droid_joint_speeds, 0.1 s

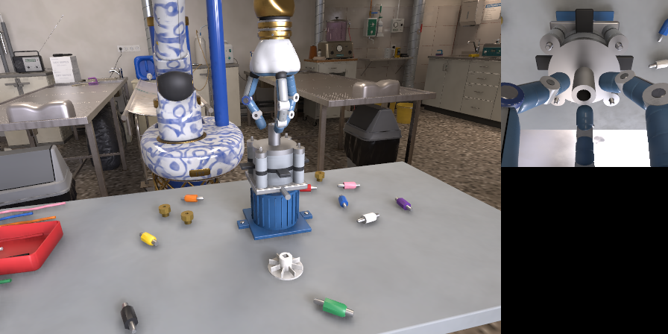R joints 3 27 34 86 -16 72 -26, 512 173 1018, 0 -1 -100, 52 86 -1, 33, tips 0 -24 147, 21 12 147, -21 13 146. Torso joints 495. Base. Camera 1085 -8 1160, -91 21 -36, 23 97 -3

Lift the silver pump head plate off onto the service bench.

[-0.05, 0.06, -0.03, 0.03, -0.04, -0.03, 0.06, 0.83, 0.000, 0.020, 0.000, -0.020, -0.010, 0.000, 0.020, -0.020, 0.000, 0.000, 0.000, 0.000, 0.00]
